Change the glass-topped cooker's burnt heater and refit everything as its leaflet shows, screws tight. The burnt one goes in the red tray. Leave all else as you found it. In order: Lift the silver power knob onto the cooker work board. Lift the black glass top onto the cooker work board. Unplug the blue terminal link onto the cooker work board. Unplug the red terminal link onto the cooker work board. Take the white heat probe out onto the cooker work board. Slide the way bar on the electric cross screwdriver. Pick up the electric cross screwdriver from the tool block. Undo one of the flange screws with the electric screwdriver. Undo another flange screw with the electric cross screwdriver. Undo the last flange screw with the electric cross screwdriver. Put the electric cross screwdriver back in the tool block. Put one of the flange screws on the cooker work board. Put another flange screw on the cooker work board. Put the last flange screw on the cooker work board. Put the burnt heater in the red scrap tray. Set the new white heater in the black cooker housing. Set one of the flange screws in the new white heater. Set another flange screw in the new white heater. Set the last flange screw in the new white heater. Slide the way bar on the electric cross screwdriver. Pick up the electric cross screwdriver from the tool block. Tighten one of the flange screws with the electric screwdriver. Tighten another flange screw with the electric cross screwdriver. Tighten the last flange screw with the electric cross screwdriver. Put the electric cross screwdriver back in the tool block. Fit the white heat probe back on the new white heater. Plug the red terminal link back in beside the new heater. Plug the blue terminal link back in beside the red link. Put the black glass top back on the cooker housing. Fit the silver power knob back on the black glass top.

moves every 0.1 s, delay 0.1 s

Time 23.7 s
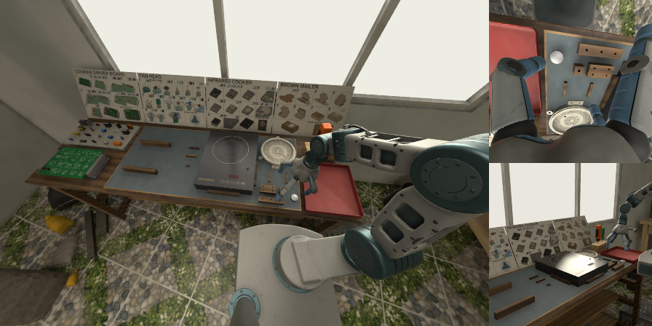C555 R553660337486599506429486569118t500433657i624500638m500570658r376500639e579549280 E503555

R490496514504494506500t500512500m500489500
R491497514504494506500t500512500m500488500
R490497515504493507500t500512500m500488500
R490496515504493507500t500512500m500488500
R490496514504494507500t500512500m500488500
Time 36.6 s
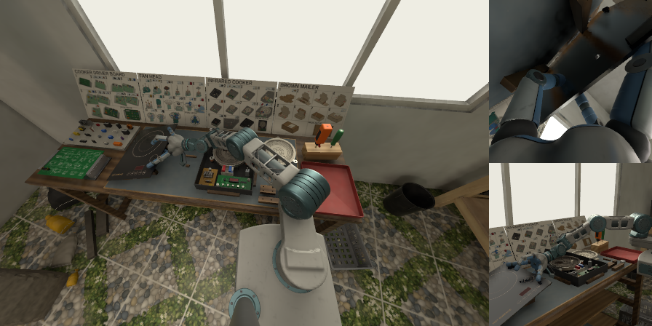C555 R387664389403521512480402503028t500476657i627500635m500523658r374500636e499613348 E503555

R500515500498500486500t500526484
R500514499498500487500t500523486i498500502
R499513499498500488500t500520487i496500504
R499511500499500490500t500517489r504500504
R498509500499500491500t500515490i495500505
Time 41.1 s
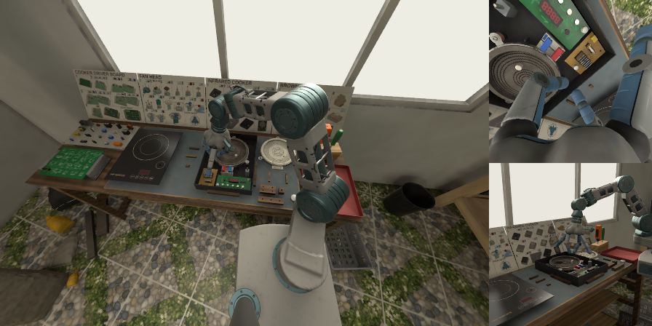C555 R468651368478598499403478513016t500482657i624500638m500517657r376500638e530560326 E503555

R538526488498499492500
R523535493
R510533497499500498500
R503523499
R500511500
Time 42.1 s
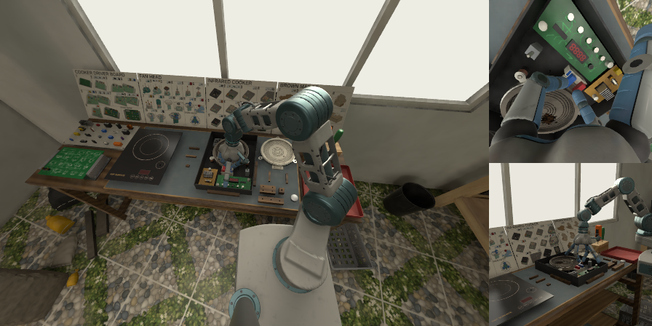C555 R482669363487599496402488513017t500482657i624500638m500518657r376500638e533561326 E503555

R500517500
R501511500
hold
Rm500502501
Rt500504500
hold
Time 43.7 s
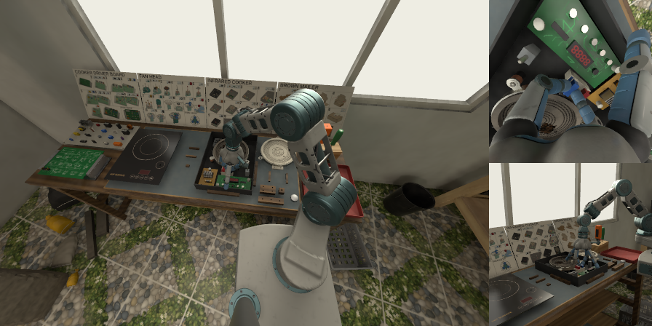C555 R482675363487599496402488513006t500489656i616500645m500514656r384500645e531564328 E503555

Ri493500505r507500505
Ri493500505r507500505
R500495500i493500505r507500504
R500488500i493500505r507500504
R500487500i493500504r507500504
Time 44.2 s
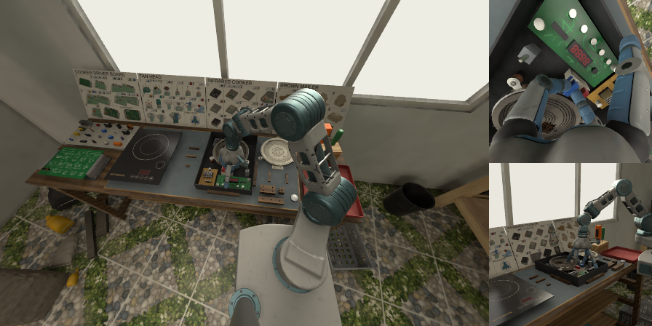C555 R482673363487599496402488513006t500489656i608500651m500514656r394500652e531564328 E503555

R500493500i496500502r507500504
hold
Ri497500501
hold
R500498500i496500502
R501488499
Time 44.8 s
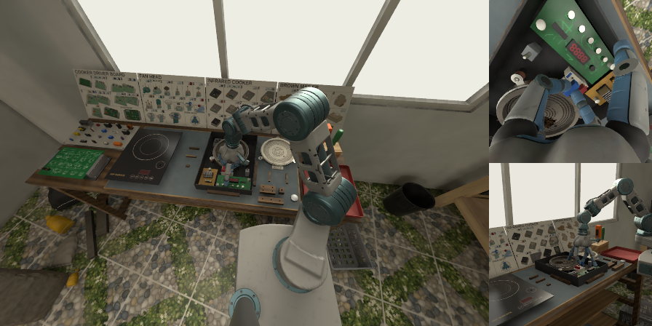C555 R482671363487599496402488513006t500489656i601500654m500514656r402500656e532562327 E503555

R504477498
R517474491
R532478484
R544487479
R549496477
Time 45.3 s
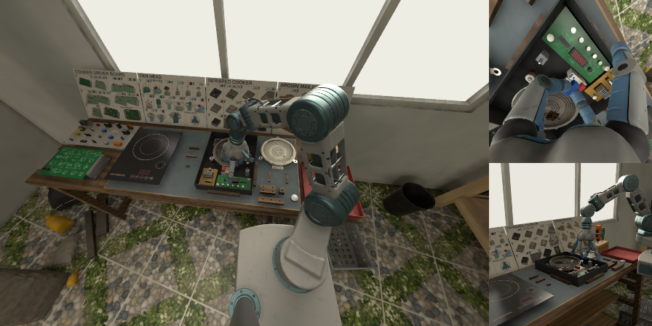C555 R489661360487599497402487513006t500489656i598500656m500514656r402500656e540557320 E503555

R550500475
R550500475
R550501475
R550502476
R547505477
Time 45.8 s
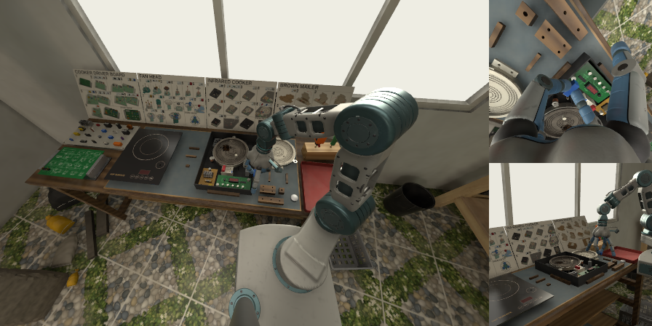C555 R515660347486599497402487513006t500489656i598500656m500514656r402500656e559550305 E503555

R543509479
R531518485
R518526492
R507528497e496508513
R503524499500500499500e494511514
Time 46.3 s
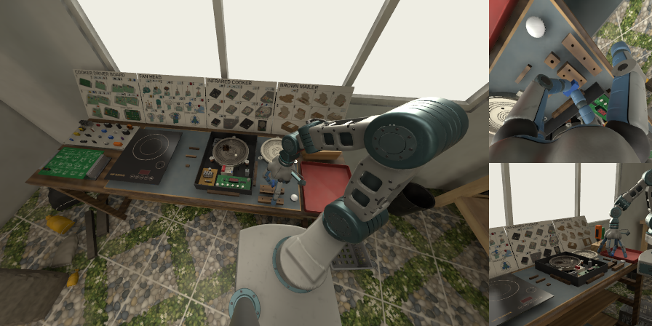C555 R534668338486599496402487513006t500489656i598500656m500514656r402500656e567550299 E503555

R501513499
hold
R499500500
hold
R500500500
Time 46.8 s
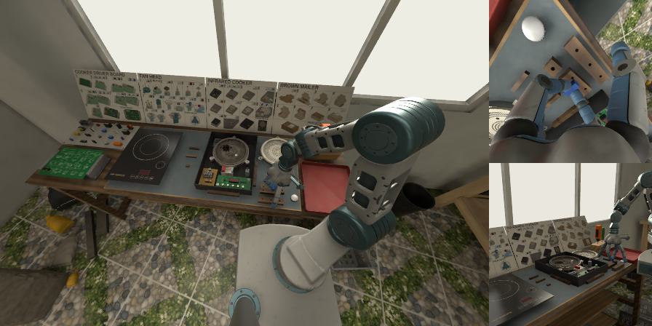C555 R534674337487599496402488513006t500489656i598500656m500514656r402500656e566552303 E503555

R500503500
R500507500501500499500
R500509500
R500509499
R501507500
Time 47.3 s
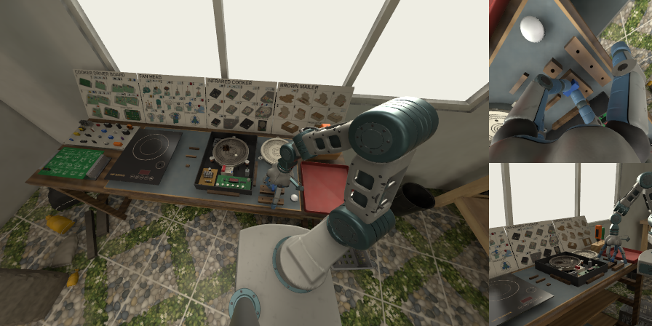C555 R534677337488599497401489513006t500489656i598500656m500514656r402500656e564553304 E503555

hold
hold
hold
Rt500520487i499500500m500469478
Rt500507496i499500500m500489494
Rt500499500i501500500m500501500
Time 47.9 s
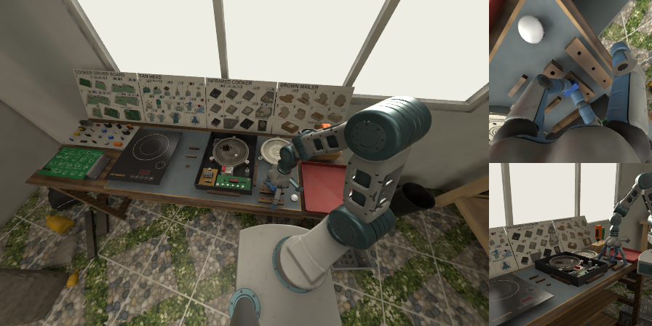C555 R535678337488599497401489513006t500489656i598500656m500514656r402500656e564554306 E503555

Rt500497500i501500500m500503500
Rt500496500m500504500
hold
hold
Rt500496501i512500493m500502501r487500493
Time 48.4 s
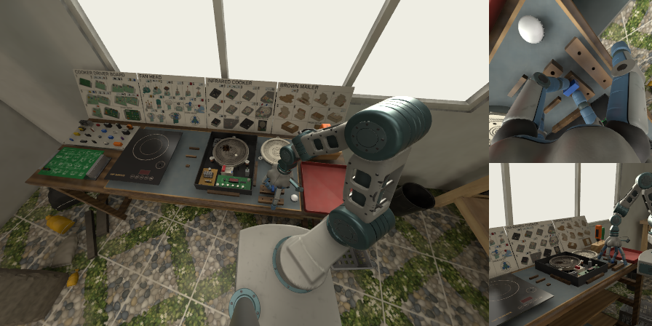C555 R535678337488599497401489513016t500484656i598500656m500519656r402500656e564554306 E503555

R499498500t500495501i518500488m500502501r482500489
R499488500i518500488m500502501r482500488
R496478501t500497501i514500490m500503501r488500491
R482475507500500499500i510500492r490500492
R466478515499500498500t500498500r494500495
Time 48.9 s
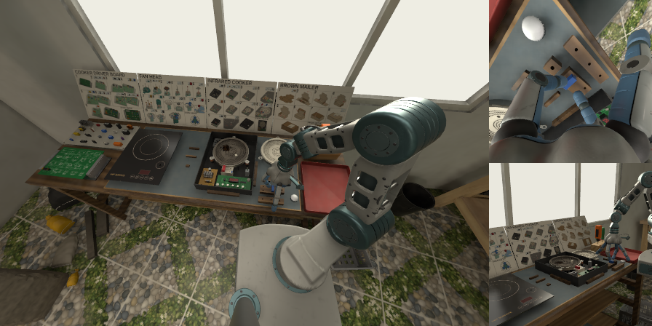C555 R533672338488599497401489513024t500478657i619500643m500521657r382500644e565552302 E503555

R455484520499500497500t500499500i504500497r495500496
R452489522499500497500
R451490521499500497500
R450490522
R450490522500499498500
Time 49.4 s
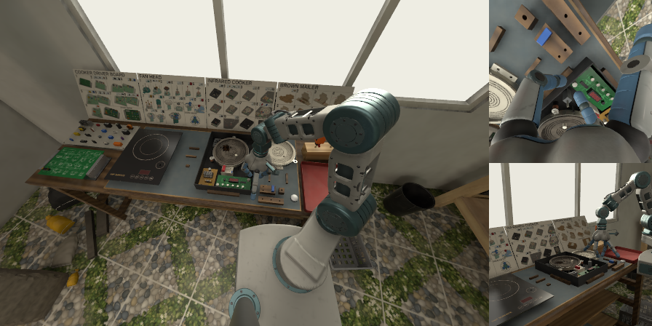C555 R509664348493600495401494513026t500477658i624500638m500522657r377500639e553553310 E503555

R451491521500499498500
R450491521500500498500
R451492522500500498500e464517521
R453499521500500498500
R459507518500500498500
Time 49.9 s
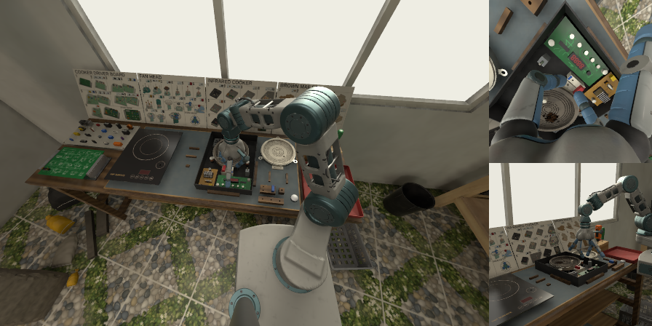C555 R483660360498600494401498512026t500477658i624500638m500522657r376500639e535559321 E503555

R473515512
R488519505
R498513501
hold
R500501500
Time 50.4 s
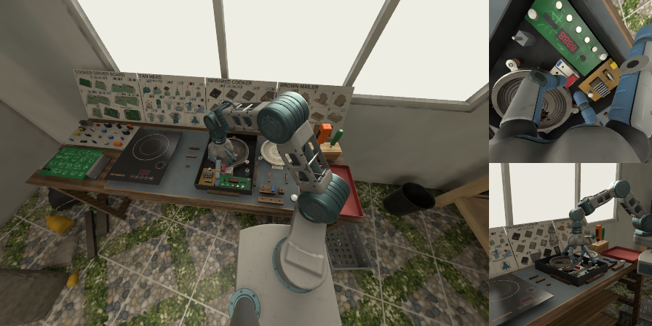C555 R473666364499600494401500513026t500477658i624500638m500522657r376500639e522566328 E503555

hold
hold
R500508500
R500516500
R500519500
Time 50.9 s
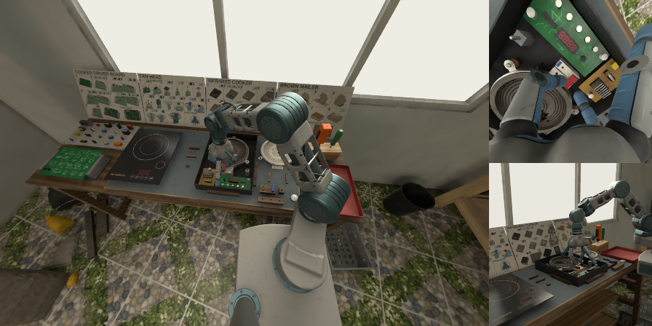C555 R473670364499600494401500512026t500477658i624500638m500522657r376500639e522567329 E503555

R500517500
R500510499
R500503500
hold
Rt500505500m500495500
hold
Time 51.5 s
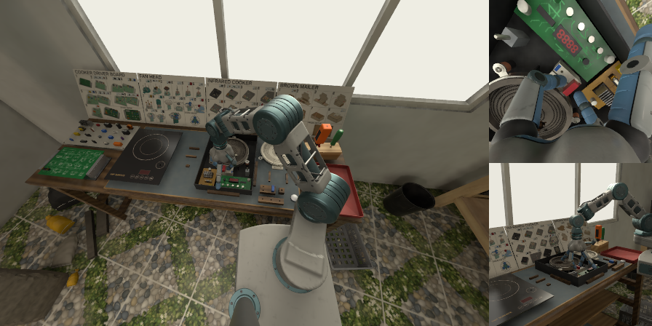C555 R473675364499600495401500512026t500477658i624500638m500522657r376500639e520569330 E503555

R500500500t500505500m500495500
Rt500505500m500495500
Rt500505500m500495500
Rt500505500m500495500
Rt500502500m500499500
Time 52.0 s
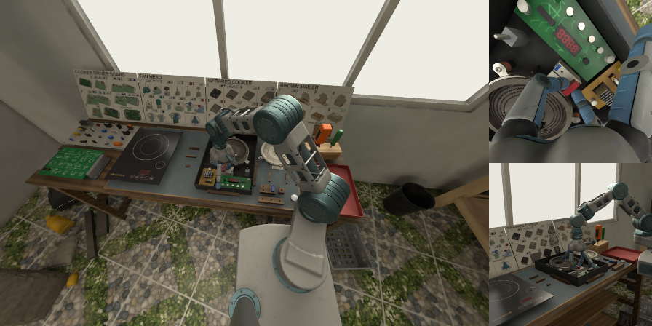C555 R473675364499600495401500512011t500485658i624500638m500516658r376500639e520569330 E503555

Rt500511493i498500501m500483490r501500501
Rt500522485i495500504m500467476r504500504
Rt500529478i493500506m500458464r507500506
Rt500527480i493500505m500459465r507500506
Rt500527481i493500505m500460466r507500506
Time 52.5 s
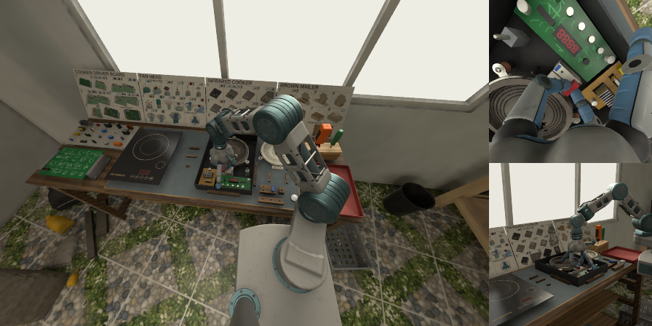C555 R473675364499600494401500512006t500488656i619500643m500513657r381500643e520569330 E503555

Ri493500505r507500505
Ri493500505r506500504
Rt500526482i493500505r505500503
Ri493500504r507500504
R500496500i493500504r507500504
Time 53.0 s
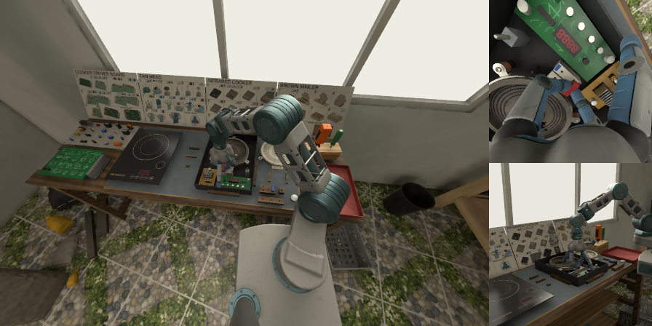C555 R473675364499600494401500512006t500488656i609500649m500513657r390500649e520569330 E503555

R500489500i493500504r507500504
R500487500i493500504r507500504
Ri494500503m500459465r506500503
hold
hold
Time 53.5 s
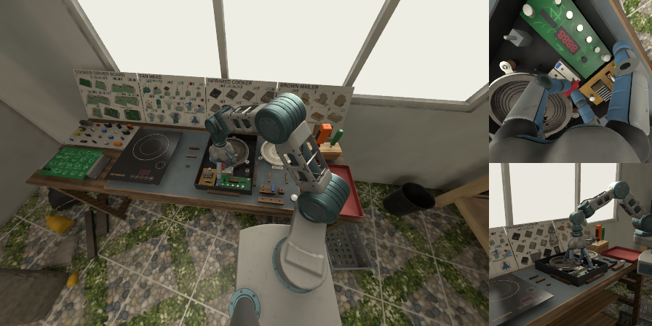C555 R473671364499600495401500512006t500488656i600500654m500513657r400500655e521567329 E503555

R500488500
R503477498
R516473492
R530477485
R541486479
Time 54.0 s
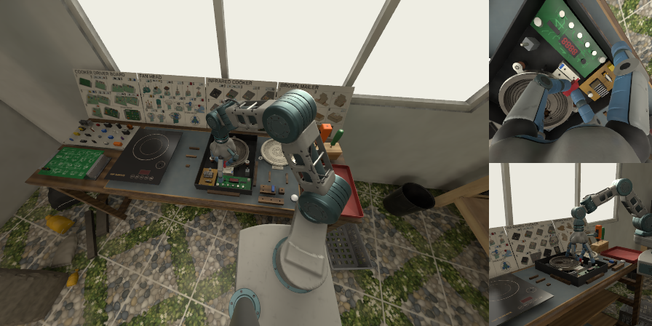C555 R478662362499600495401500513006t500488656i599500655m500513657r402500655e526563326 E503555

R546496476
R548501475
R549501475
R549500475
R548501476
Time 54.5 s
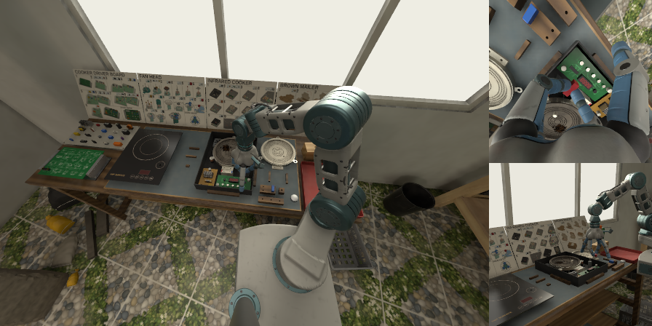C555 R502660349499600495401499512006t500488656i599500655m500513657r402500655e545554314 E503555

R545505478
R539511480
R528519486
R516525492
R507527497
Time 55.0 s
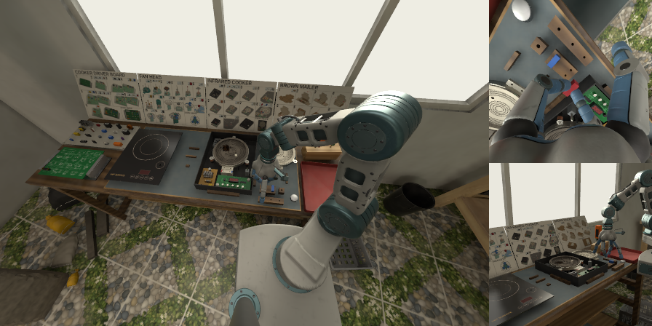C555 R522666340499600495401499512006t500488656i599500655m500513657r402500655e558551304 E503555

R502523499500500499500e491508511
R500513500e495506506
hold
hold
hold
hold
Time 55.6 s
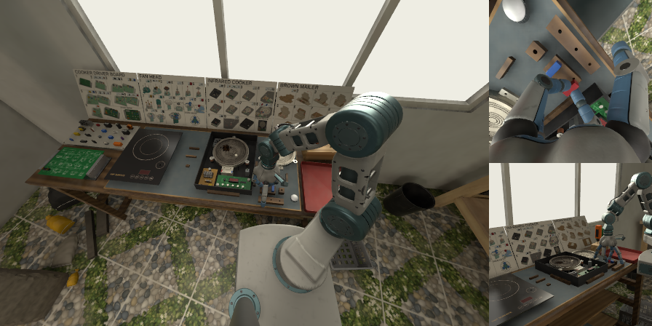C555 R523674339500600495401500512006t500488656i599500655m500513657r402500655e555554308 E503555

R500502499501500502500
R500504499501501503500t500525483i499500501m500459464r501500500
R501505499501501503500
R501506500501501502500
R500508500
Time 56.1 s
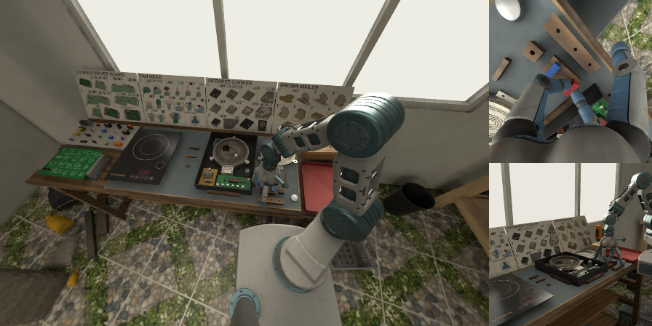C555 R523676339496600496401497513006t500488656i598500656m500513657r403500656e555554308 E503555

R500508500500500501500
hold
R500501500
hold
hold
Rt500513493m500476485
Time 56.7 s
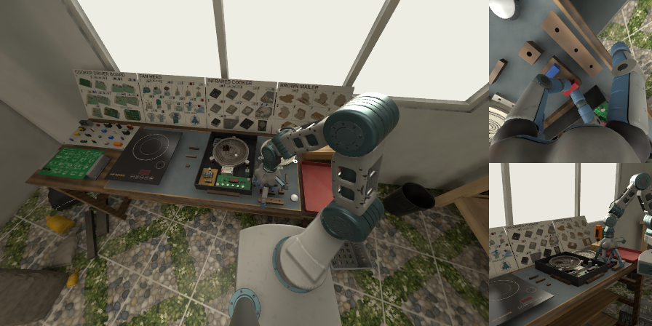C555 R523678339495600496401495514006t500488656i598500656m500513657r403500655e554555309 E503555

Rt500499500m500499500
Rt500498500m500502500
Rt500497500m500504500
Rt500495500i508500496m500506500r492500496
Rt500493501i515500491m500506500r486500492
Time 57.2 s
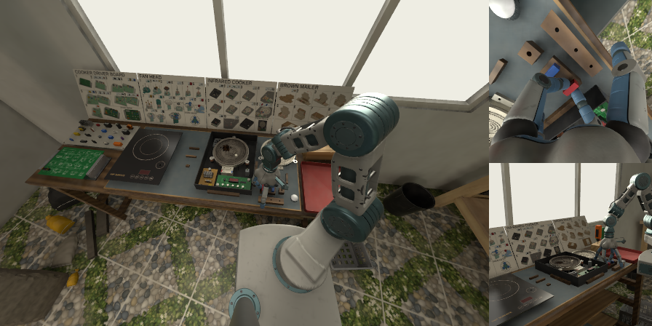C555 R523678339495600496401495513013t500485656i598500656m500516657r402500655e554555309 E503555

Rt500495501i520500487m500504500r481500489
Ri516500488r483500489
R500494500i512500491r487500490
R500483500i507500494r492500493
R500470500
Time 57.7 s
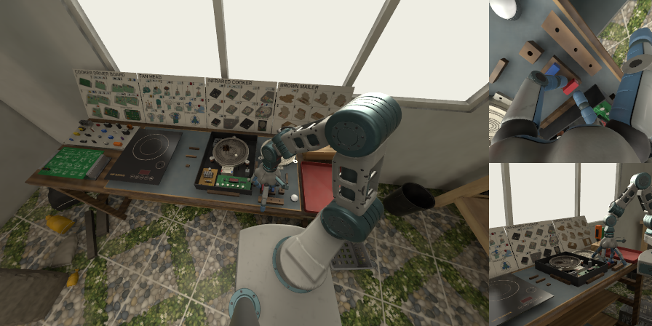C555 R523676339495600496401495513023t500479657i620500641m500521657r380500641e555555309 E503555

R500459500i503500498
R500459500
R500467500
R500480500
R500492500
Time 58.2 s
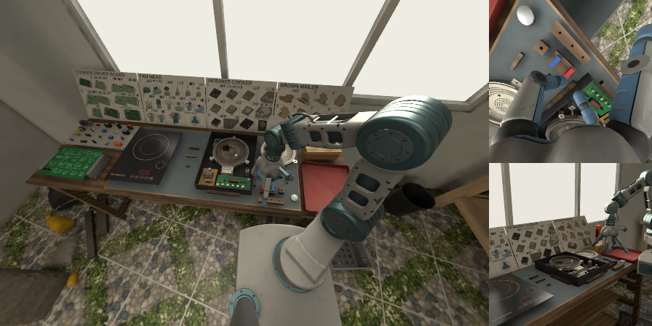C555 R523658339494600497401495513023t500479657i624500638m500521657r377500639e564549298 E503555

hold
hold
hold
Rt500489504i496500504m500511504r503500503
Rt500466507i486500510m500534507r513500510
Rt500444504i476500516m500557504r523500516
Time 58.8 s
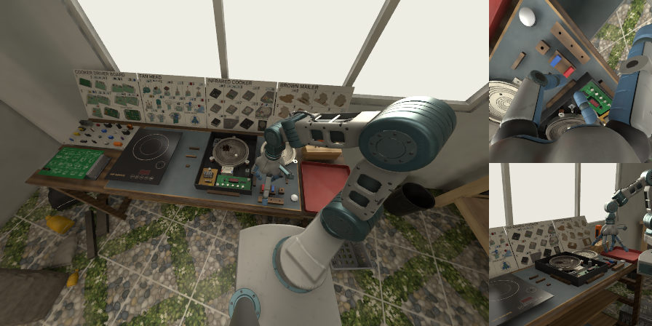C555 R523657339495600496401495513034t500473660i622500640m500526659r378500640e564549297 E503555

Rt500442496i474500515m500560496r526500515
Rt500460493m500543493r519500510
Ri490500505m500523494
Rt500494498
hold
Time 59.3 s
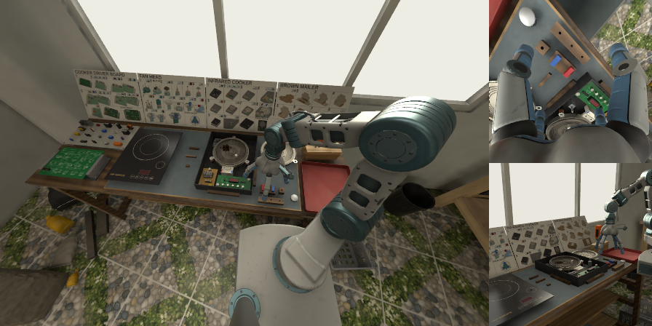C555 R523657339495600496401495513160t500407658i594500657m500593658r406500657e564549297 E503555

R499499501t500506500i493500501m500495500r507500501
R495499507t500512500i488500500m500488500r513500501
R491500512500500499500i488500500r512500500
R489500515t500510499i490500499m500490499r511500499
R488499515t500510499i489500499m500489499r510500499
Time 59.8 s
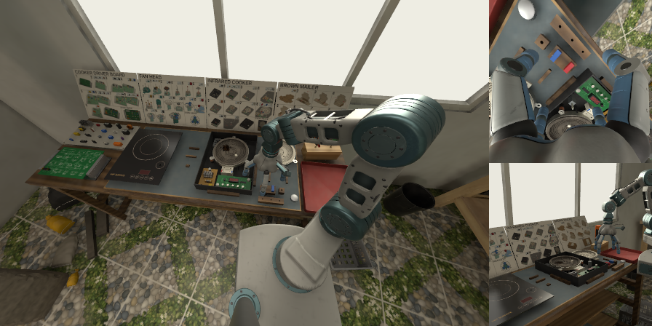C555 R520657342496600496401496513145t500418658i582500658m500582658r418500658e562550300 E503555

R489499515501500500500t500511500i489500500m500489500r511500500
R489499515t500512500i488500500m500488500r512500500
R489500515t500512500i488500500m500488500r512500500
R488499515501500499500t500512500i488500500m500488500r512500500
R488499515t500512500i488500500m500488500r512500500
